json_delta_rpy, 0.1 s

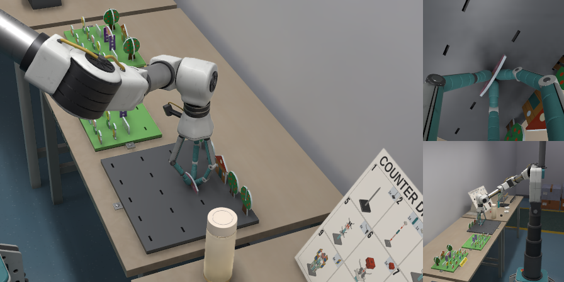R 569 -319 16, 0 0 -100, 99 -10 0, 6, tips 0 -9 200, 9 5 200, -8 5 200. Base. Camera -99 -1442 1124, 43 67 -60, 86 -50 5

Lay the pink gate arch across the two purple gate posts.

{"arm": {"position": {"x": 0.0, "y": 0.1, "z": 3.9}, "grip": 0.02, "thumb": {"thumb_x": 0.0, "thumb_y": -2.1, "thumb_z": 0.3}, "index": {"index_x": 1.7, "index_y": 2.1, "index_z": 0.1}, "middle": {"middle_x": 0.9, "middle_y": -0.8, "middle_z": 0.2}}}
